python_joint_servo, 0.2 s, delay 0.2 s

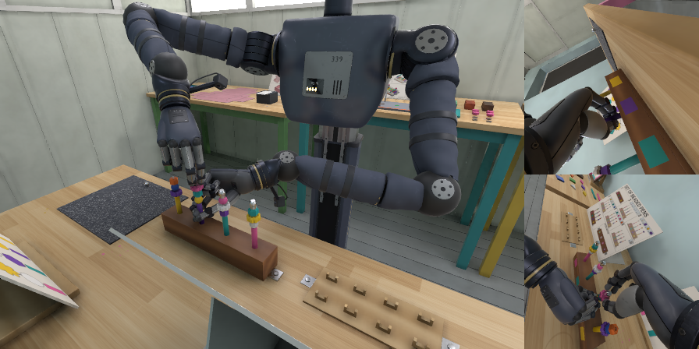R joints 120 54 -127 119 -97 31 -157, 505 -149 152, 6 5 -100, 70 71 7, 17, tips 15 31 125, 24 62 126, 6 63 125, -10 40 66, -21 39 60. L joints 40 14 -77 105 -18 -41 -19, 517 -142 66, 96 -11 -26, 12 99 0, 0, tips 15 -42 123, 23 -54 124, 7 -49 123, -10 -43 56, -22 -42 51. Torso joints 709. Base. Camera 885 204 407, -79 -41 -46, -45 89 -3
right.servo_j([2.090, 0.938, -2.224, 2.075, -1.689, 0.550, -2.744])
right.gripper.move(0.017)
right.move_thumb(0.015, 0.031, 0.125)
right.move_index(0.024, 0.062, 0.126)
right.move_middle(0.006, 0.063, 0.125)
right.move_ring(-0.010, 0.040, 0.066)
right.move_little(-0.021, 0.039, 0.060)
left.servo_j([0.696, 0.245, -1.342, 1.825, -0.318, -0.721, -0.335])
left.gripper.move(0.000)
left.move_thumb(0.015, -0.042, 0.123)
left.move_index(0.023, -0.054, 0.124)
left.move_middle(0.007, -0.049, 0.123)
left.move_ring(-0.010, -0.043, 0.056)
left.move_little(-0.022, -0.042, 0.051)
torso.move(0.709)
base.move(0.000, 0.000, 0.000)

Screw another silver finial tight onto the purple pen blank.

right.servo_j([2.091, 0.941, -2.224, 2.092, -1.754, 0.557, -2.655])
right.gripper.move(0.000)
right.move_thumb(0.015, 0.039, 0.125)
right.move_index(0.024, 0.056, 0.126)
right.move_middle(0.006, 0.055, 0.125)
left.servo_j([0.687, 0.247, -1.352, 1.847, -0.322, -0.734, -0.339])
left.move_thumb(0.018, -0.072, 0.107)
left.move_index(0.018, -0.028, 0.109)
left.move_middle(0.004, -0.037, 0.115)
